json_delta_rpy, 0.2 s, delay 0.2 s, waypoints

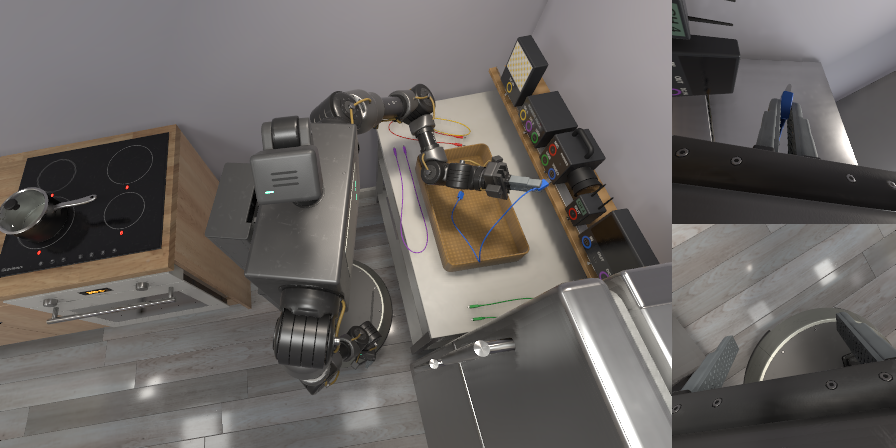R 121 -251 496, -27 -40 -88, -96 11 24, 110. L 588 185 1151, 80 -38 45, -45 11 89, 10. Base. Camera 197 -327 1968, -13 41 -90, 99 11 -9

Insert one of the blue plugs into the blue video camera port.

{"right": {"position": {"x": 0.2, "y": -0.3, "z": 0.4}}, "left": {"position": {"x": 29.9, "y": -87.2, "z": 60.0}, "rotation": {"roll": -3.6, "pitch": -8.2, "yaw": -1.7}, "grip": 0.00}}
